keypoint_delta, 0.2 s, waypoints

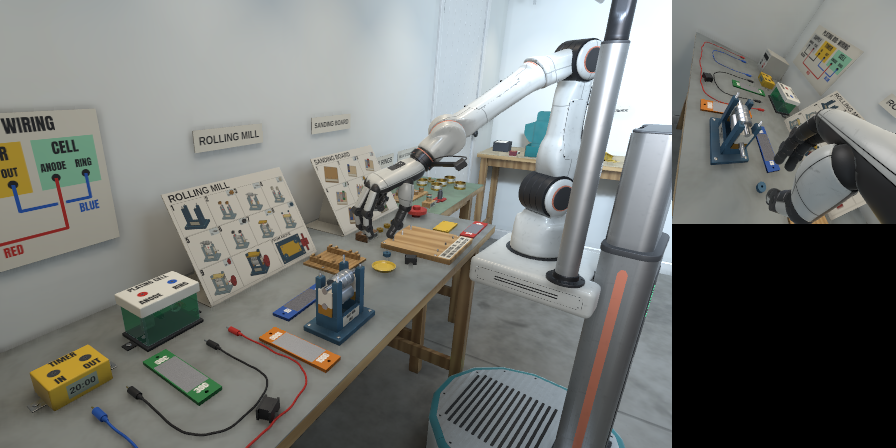R 113 356 955, -17 98 -4, -95 -17 -27, 38, tips 21 37 177, 33 96 178, 9 97 178, -14 57 94, -30 56 84. Base. Camera 527, 0 33 94, 100 0 0

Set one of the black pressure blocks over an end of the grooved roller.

R503503508507500503500500496t500499500i500500500m500500500r500500500l500500501 B500500500
